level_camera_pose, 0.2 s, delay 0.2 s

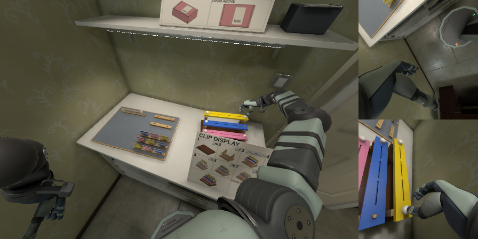R 426 545 568, 0 100 0, -59 0 81, 26, tips 13 20 104, 20 58 106, 6 58 105, -8 34 55. L -317 380 3, -9 55 -83, 27 -79 -56, 81, tips 13 10 103, 18 -89 104, 3 -90 105, -11 -90 102. Base. Head -26 47. Camera 718, 0 73 68, 100 0 0
R607636392500600500441500581026t500500500i500500500m500500500r500500500 L421595251491555417527421444081t500500500i500500500m500500500r500500500 B500500500 E500500

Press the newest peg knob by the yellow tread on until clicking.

R606641391500600500441500581025t500501500 L420595251491555417527421445081
